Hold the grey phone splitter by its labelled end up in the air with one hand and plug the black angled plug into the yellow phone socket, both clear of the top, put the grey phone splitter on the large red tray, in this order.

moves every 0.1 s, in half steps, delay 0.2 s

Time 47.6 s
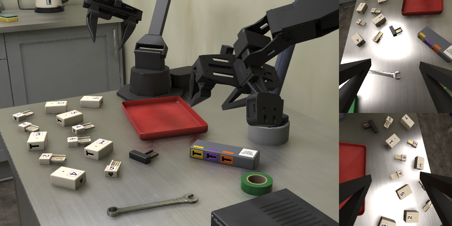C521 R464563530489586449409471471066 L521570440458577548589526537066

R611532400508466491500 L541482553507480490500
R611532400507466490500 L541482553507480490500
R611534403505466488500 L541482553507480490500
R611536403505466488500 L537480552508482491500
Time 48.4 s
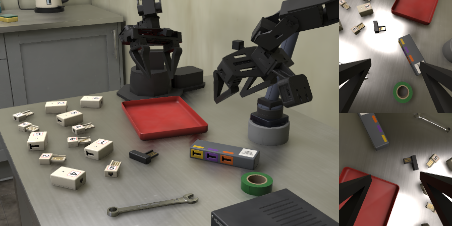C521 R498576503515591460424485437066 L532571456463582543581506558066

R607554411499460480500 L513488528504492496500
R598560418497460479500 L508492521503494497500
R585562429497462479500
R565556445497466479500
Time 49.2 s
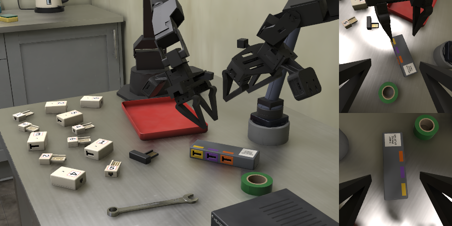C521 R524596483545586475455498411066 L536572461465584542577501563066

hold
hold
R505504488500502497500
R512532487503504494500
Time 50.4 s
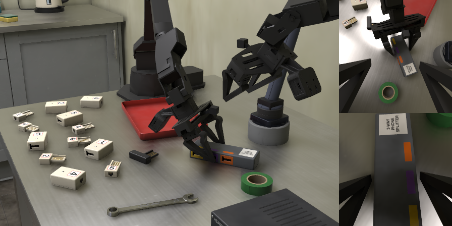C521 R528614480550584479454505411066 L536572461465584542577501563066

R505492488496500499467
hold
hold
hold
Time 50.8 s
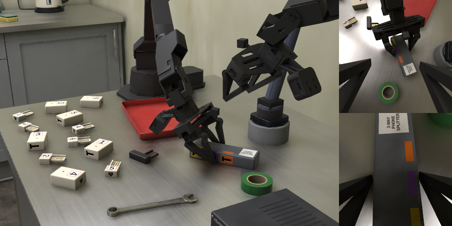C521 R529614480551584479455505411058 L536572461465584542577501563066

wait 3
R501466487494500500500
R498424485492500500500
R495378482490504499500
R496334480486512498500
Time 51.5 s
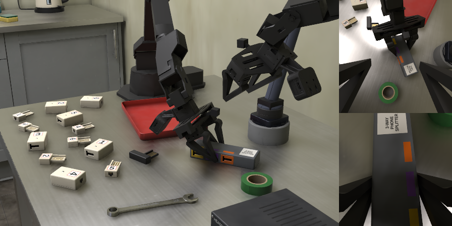C521 R529614480551584479454505411048 L536572461465584542577501563066

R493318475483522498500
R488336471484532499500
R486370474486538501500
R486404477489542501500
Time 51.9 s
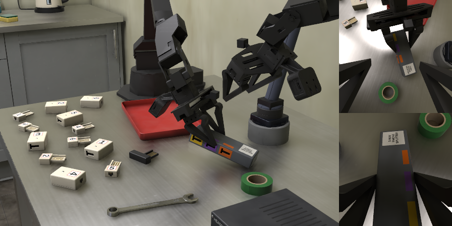C521 R528601479549584477449506414049 L536572461465584542577501563066

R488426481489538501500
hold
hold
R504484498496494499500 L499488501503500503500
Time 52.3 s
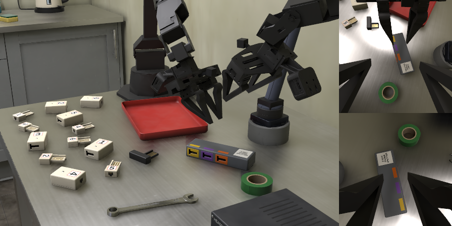C521 R525590477542584467432505427033 L536572461465584542577501563066

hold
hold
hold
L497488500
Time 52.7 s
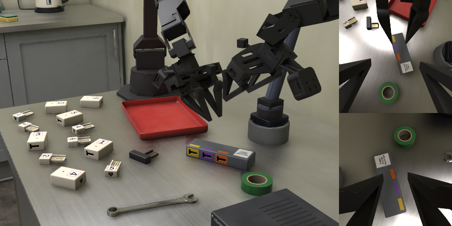C521 R525589476541584465430504428033 L536572461465584542577501563066

R496488502497496497533
R489490515494488497500
R483504528496482496500
R478522539498476496500
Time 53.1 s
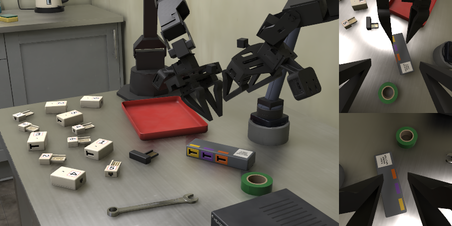C521 R525589477542584466432504427037 L536572461465584542577500563066

R481530536500476494500
R487536526501478496500
R495532514501484496500
R499526507
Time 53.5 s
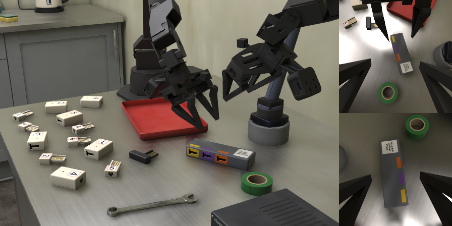C521 R522595482547584472442505418066 L536572461465584542577500563066

hold
hold
hold
R507522498
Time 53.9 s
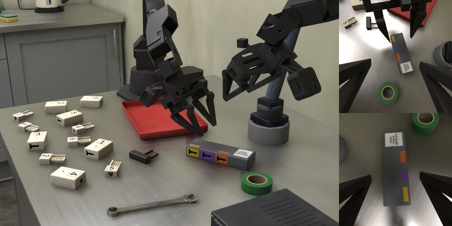C521 R522599483549583475447506415066 L536572461465584542577500563066

R515546495500500500500
R522564490499500501500
R526568489
R523556483497500500500
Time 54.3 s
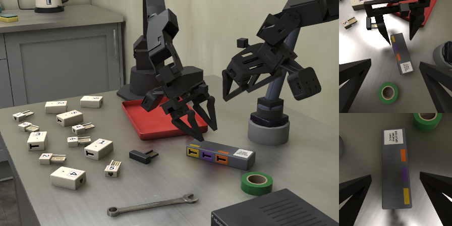C521 R523603483549583475447506415066 L536572461465584542577500563066

R519540482496500499500
R513520482
hold
hold
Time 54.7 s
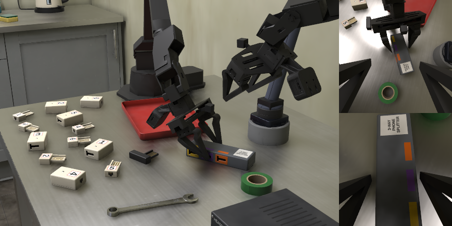C521 R526613481549584476447506415066 L536572461465584542577500563066

hold
R504488487494500500467
hold
hold
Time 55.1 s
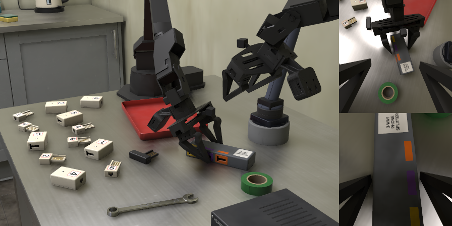C521 R526614481549584475447506415066 L536572461465584542577500563066

hold
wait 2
R504480490
R504442487493500499500
R504396487491502498500
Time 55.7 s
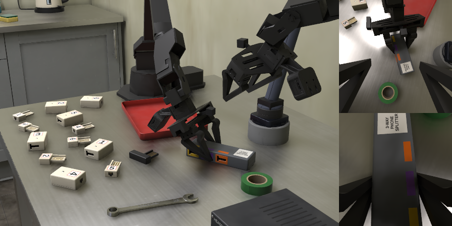C521 R527614481549584475447506415048 L536572461465584542577500563066

R501350484489508498500
R497316476483516498500
R494322471483528501500
R491348468483538501500
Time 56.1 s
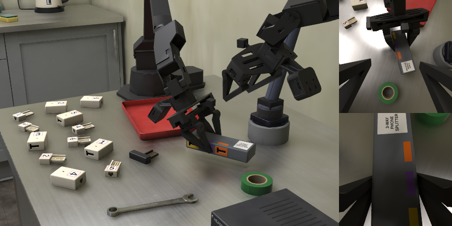C521 R526606481548584476445508417048 L536572461465584542577500563066

R493384469486540501500
R491410471487538499500
R493420472486530498500
R497420473483524498500
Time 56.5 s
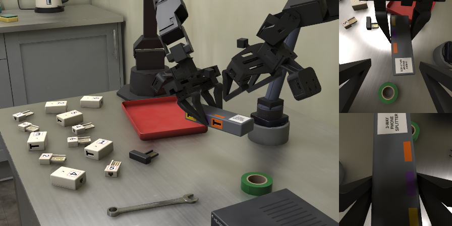C521 R525591478541585466429506430048 L536572461465584542577500563066

R499424477
hold
hold
hold
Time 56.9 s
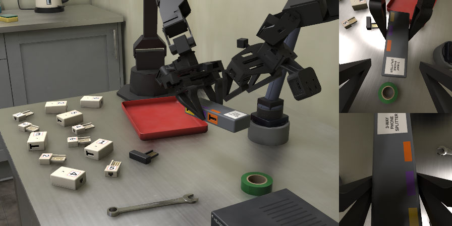C521 R523588476536585460421505439048 L536572461465584542577500563066

L493516507496504504500
L491544513492506506500
L488572519489508506500
L488580522492508503500
L491570519
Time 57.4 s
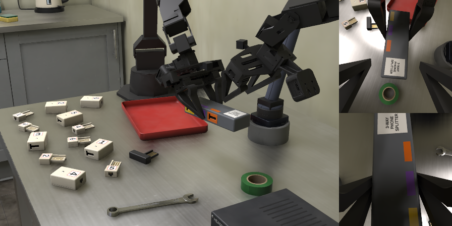C521 R523588476535585460421505439048 L535574462464584541578502563066

L491554516
L493534510
hold
hold
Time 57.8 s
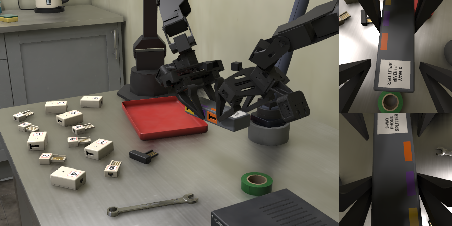C521 R523588475535585460421505439048 L534585464465585539580505560066

hold
L500498503500500500467
hold
L500498503
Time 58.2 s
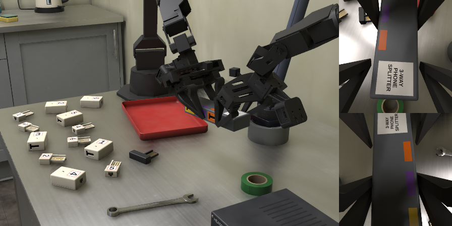C521 R523588475535584460421505439048 L533587465465585539580506560066

hold
hold
hold
hold
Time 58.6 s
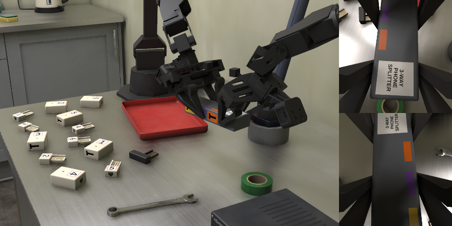C521 R523587475535584460421504439048 L533587465465585539580506560047

hold
R504444490487500496518
hold
R504444490
hold
R501438493
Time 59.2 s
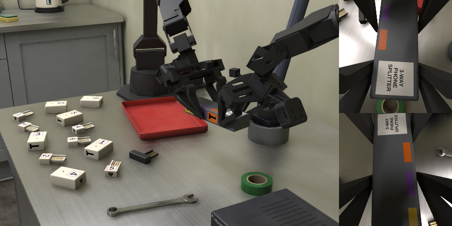C521 R523587475535584460421505439061 L533588465465585539580506560047

R496426499
R489408503489502498500
R483390507
R470386519489498501500 L505492494501500501500
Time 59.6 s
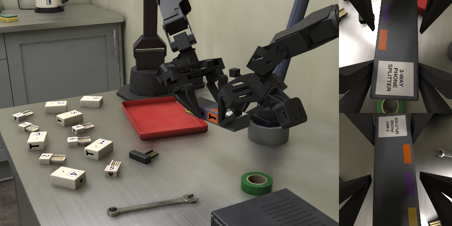C521 R524586475536584460421505439066 L533588465465585539580506560047

R453392538488490508500 L514486478503500503500
R436410550487480515500 L527480457
R429434558487472523500 L538466440505502507500
R431458556490466526500 L535458443507504507500
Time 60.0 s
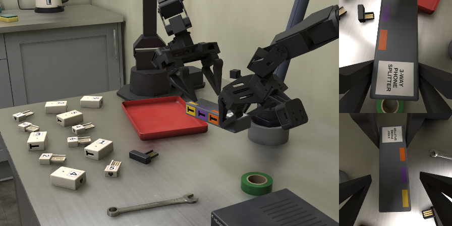C521 R520577478535585460421504438066 L534589464466586538580505559047

R435472549490464529500 L523460462507506507500
R440478543490464529500 L502466491509506505500
R443478537489462528500 L480472522507506504500
R448480531489462528500 L465478542
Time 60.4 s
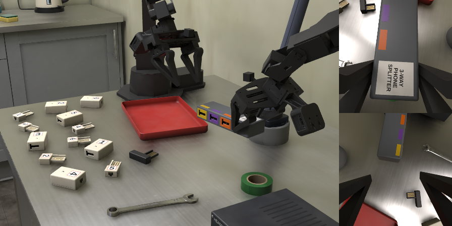C521 R510573486531588463434492425066 L539587456467585540582505557047

R452482527490462526500 L459488552503504503500
R456486519492462527500 L465496552
R458492511494462527500 L471496544500502500500
R459498504494460527500 L479492532
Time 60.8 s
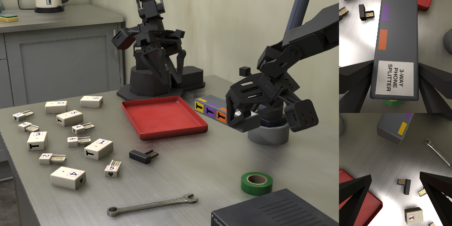C521 R502574491525591467453481413066 L537585459467585542583504555047

R459506498497460527500
R461512492499460526500
R465516488500460524500
R469514486500458524500
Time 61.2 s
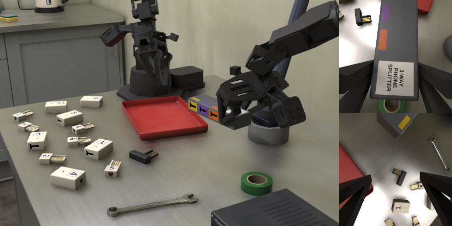C521 R496575493518594471477475406066 L534586464469585542584504555047

R474512484500458524500
R476512481501458523500 L493490507
R480512480501458523500
R483514477501458523500 L495490506
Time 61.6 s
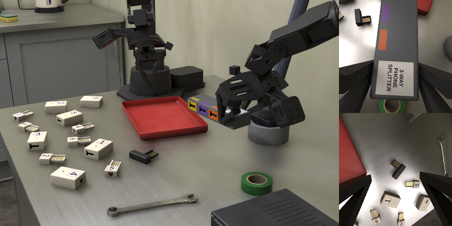C521 R491580492512596476503475403066 L534586464469585542584504555047

R486514474501456523500
R487514470504456522500 L493488505
R487516467505456521500
R490520464505456521500 L495488503
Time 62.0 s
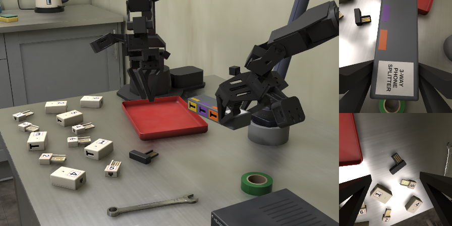C521 R488583489505598480528479406066 L534586464469585542584504554047

R491522462505456521500
R492524461507456519500
R494528459507458519500
R495534461507462517500
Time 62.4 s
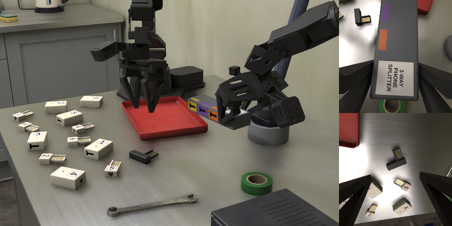C521 R486588485498599485551488415066 L534586464469585542584504554047

R497540462504468514500
R498534469502476510500
R500518476497486506500
R500502482
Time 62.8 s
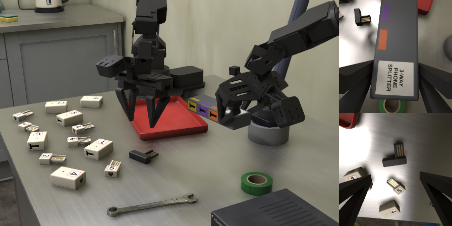C521 R485595480492599489569498428066 L534586464469585542584504554047

hold
hold
R496516486495498503500
R492544485495500503500
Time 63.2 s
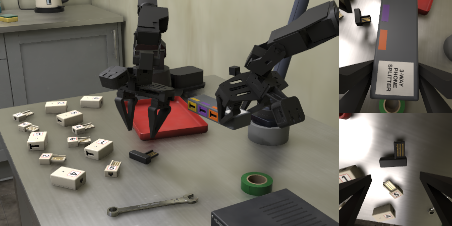C521 R484598479490599490573500432066 L534586464469585542584504554047

R490568491496502504500
R489578498
R487570499
R489554498
